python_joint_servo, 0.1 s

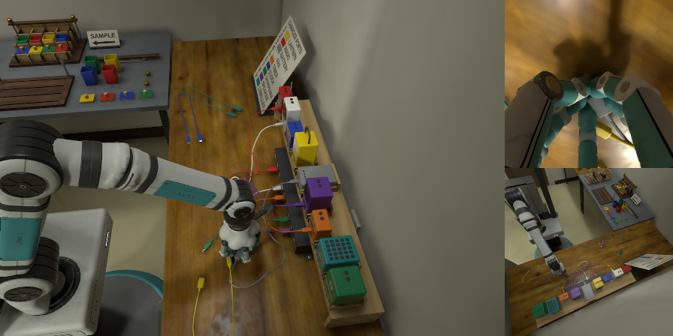R joints -9 19 112 -1 49 123, 537 71 17, 0 -1 -100, -40 -92 1, 20, tips 0 -9 146, 10 -1 146, 14 17 146, -14 17 146, -10 -2 146. Torso joints 471. Base. Camera 511 -348 906, 8 62 -78, 99 -12 1
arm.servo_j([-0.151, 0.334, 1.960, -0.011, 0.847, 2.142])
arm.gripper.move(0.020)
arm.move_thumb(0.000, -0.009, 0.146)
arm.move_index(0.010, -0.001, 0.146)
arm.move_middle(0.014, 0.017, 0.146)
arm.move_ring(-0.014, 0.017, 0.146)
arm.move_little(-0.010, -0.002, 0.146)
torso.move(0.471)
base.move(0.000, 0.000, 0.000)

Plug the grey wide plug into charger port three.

arm.servo_j([-0.156, 0.341, 1.953, -0.004, 0.847, 2.143])
arm.gripper.move(0.005)
arm.move_thumb(0.000, -0.007, 0.144)
arm.move_index(0.005, -0.002, 0.144)
arm.move_middle(0.011, 0.016, 0.145)
arm.move_ring(-0.012, 0.016, 0.145)
arm.move_little(-0.005, -0.002, 0.143)
